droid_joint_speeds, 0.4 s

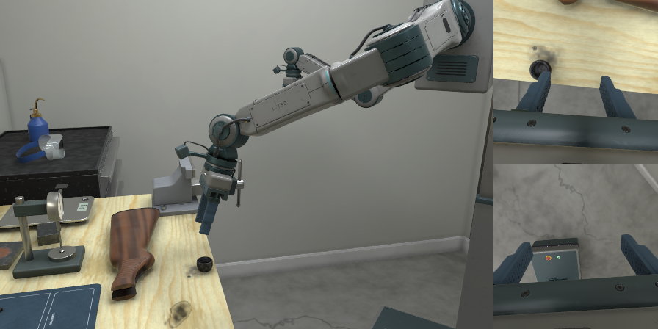R joints 48 0 68 0 -116 0, 725 -239 164, 0 0 -100, 0 -100 0, 110. L joints -25 83 78 73 -51 40, 415 800 82, 17 26 -95, 71 -70 -6, 61. Torso joints 916. Camera -140 1491 490, 51 -80 -30, -84 -54 0

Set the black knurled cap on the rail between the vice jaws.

[0.00, 0.01, -0.02, 0.01, 0.01, 0.00, 0.00, 0.24, -0.19, -0.44, 0.27, -0.21, -0.65, 0.45, 0.000]
